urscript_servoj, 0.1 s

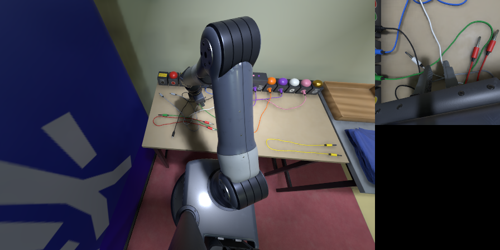R joints -25 46 90 -28 49 114, 503 120 83, 14 -32 -94, -94 -35 -2, 24. Torso joints 498. Base. Head 5 62. Camera 5 160 729, 47 4 -88, 9 -100 0
servoj([-0.4354, 0.7951, 1.5694, -0.4874, 0.8494, 1.9921])
rq_move(199)
set_torso([0.498])
set_base([0.000, 0.000, 0.0000])
set_head([0.0871, 1.0799])

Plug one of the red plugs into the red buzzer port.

servoj([-0.4291, 0.7877, 1.6523, -0.4215, 0.8862, 2.2937])
